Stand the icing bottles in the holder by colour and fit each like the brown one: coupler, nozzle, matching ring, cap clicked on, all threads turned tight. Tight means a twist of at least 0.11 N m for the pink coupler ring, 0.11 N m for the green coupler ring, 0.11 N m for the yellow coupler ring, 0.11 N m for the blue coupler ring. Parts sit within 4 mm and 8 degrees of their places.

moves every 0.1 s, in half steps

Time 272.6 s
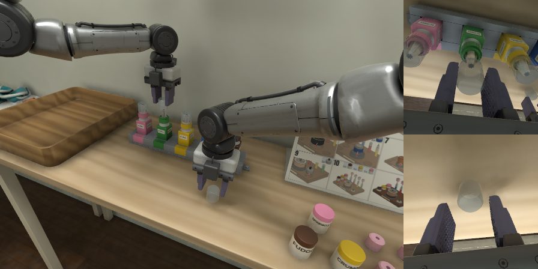C531 R514595344500600500594500467045e562505294 L475566404499600500593500464031e403513366

hold
R502504506 L501508502
R504510511 L501518502
R504518511 L501528502
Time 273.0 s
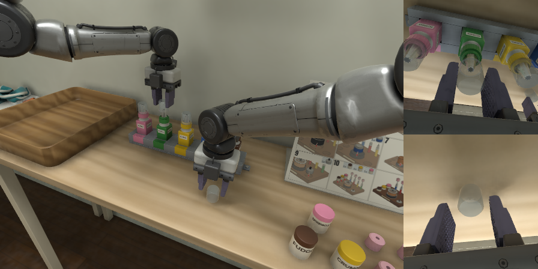C531 R514597345500600500594500467045e561506295 L475568404499600500593500464031e403514366

R501522504 L500532500
R500520500 L500526500
R500516500 L500516500
L500508500
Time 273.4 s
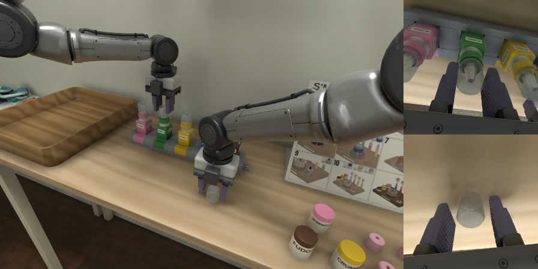C531 R514601345500600500594500467045e560507296 L475573404499600500593500464031e404514366

R500504500 L500504500
hold
hold
R500500500499500498484 L500500500500502500509
hold
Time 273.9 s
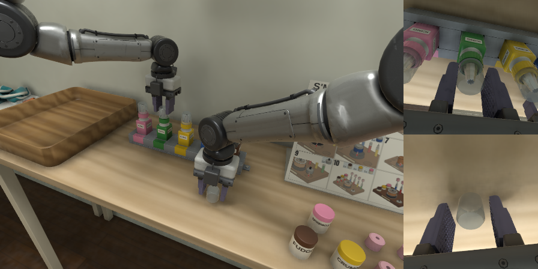C531 R515601345500600500594500467045e560507297 L475573404499600500593500464031e404514366

hold
hold
hold
hold
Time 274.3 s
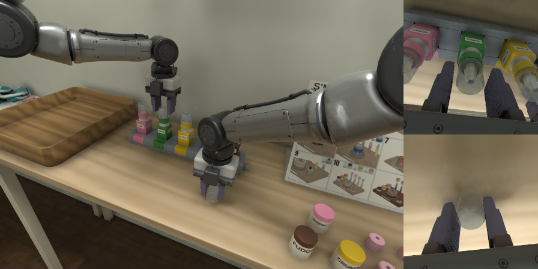C531 R514601345500600500594499467031e560507297 L475573404499600500593500463040e404514367

R500496500 L500498500
R499482504 L500484500
R498462511 L498472501
R494442532 L492472503
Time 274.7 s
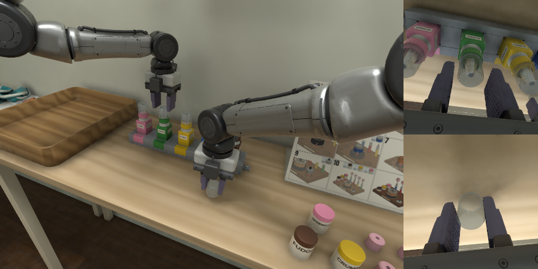C531 R514596347501600500594499467031e560507296 L475569404500600500593500463040e403514366

R491428552 L487482505
R488422568501502502500e503510520 L475494509
R486420575e498514530 L470502510
R486420577500502500500e490518537 L475508509
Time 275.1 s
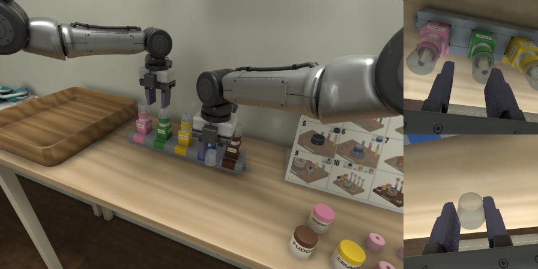C531 R512580360500600500594500466031e561508299 L470568406500600500593500464040e400512367

R485422579e481522543 L489510504
R491428584499502498500e478524552 L498516501
R493438589500504500500e477526563 L502520499
R500458591 L500522500
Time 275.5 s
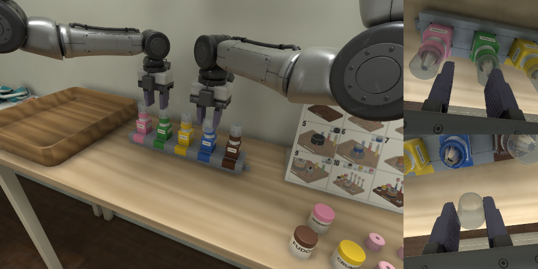C531 R510566378500600500593500465031e557512309 L469570406500600499593499463040e399512367

R510480583 L500524500
R513498563 L498516501503498501500
R511506538 L498508501
R508508516
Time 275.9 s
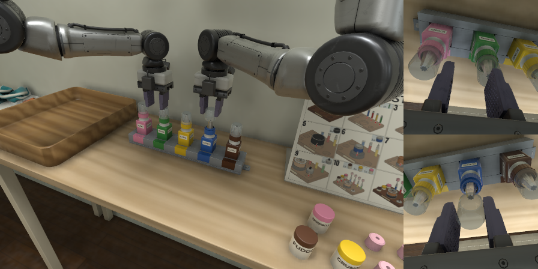C531 R512565389500600500593500464031e555516320 L469570406501600499593499464040e398512367

R505502507 L500508500501500504500
R500500500500502500500
hold
hold
L500498500
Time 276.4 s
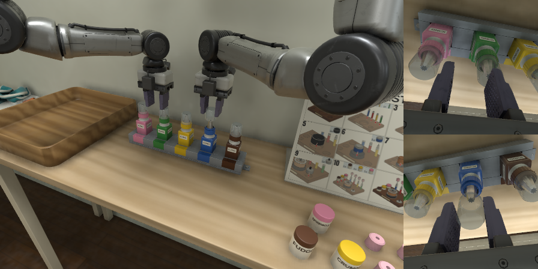C531 R512565390500600500593500464031e555516320 L469570406501600499593499464040e398512367

L497486499
L493476492
R500500500 L485472480
L469488454500498500500
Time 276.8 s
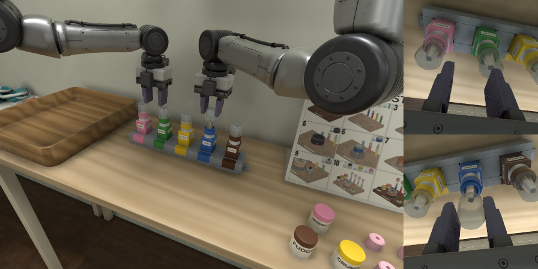C531 R512565390500600500593500464031e555516320 L468566405500600500593500464040e396511365

L452508430e444468456
L441524415500496500500e437460448
L438528413
L442530418500496500500
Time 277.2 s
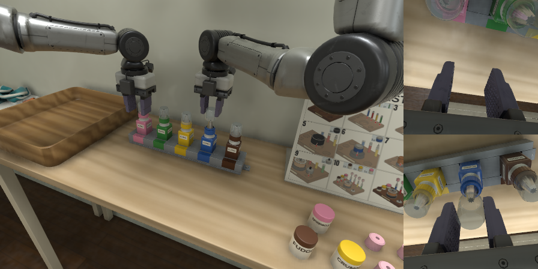C531 R512565390500600500593500464031e555516320 L457569389500600500594500466040e385504355

L449528427
L462520445
L475514464
L488506485
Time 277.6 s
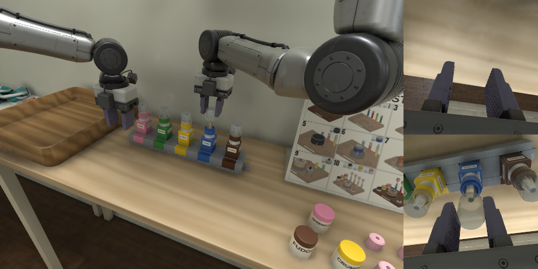C531 R512565389500600500593500464031e555516320 L449573378500600500594500467040e378497348

L496502495
hold
hold
R500508500
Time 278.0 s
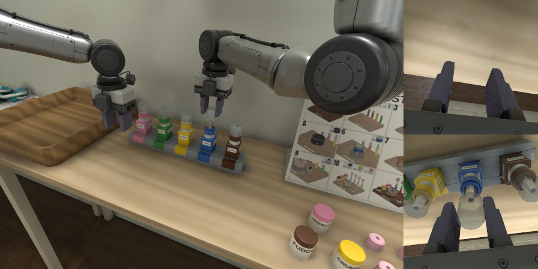C531 R512565390500600500593500464031e555516320 L448574376500600500594500467040e378497348

R501518502
R501528502
R500532500
R500528500
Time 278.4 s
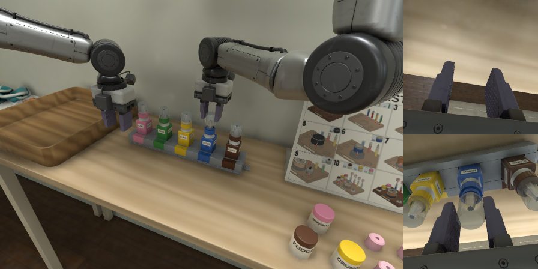C531 R512570390500600500593500464031e554516320 L448574377500600500594500467040e378497348

R500518500
R500508500
R500504500500500500509
hold
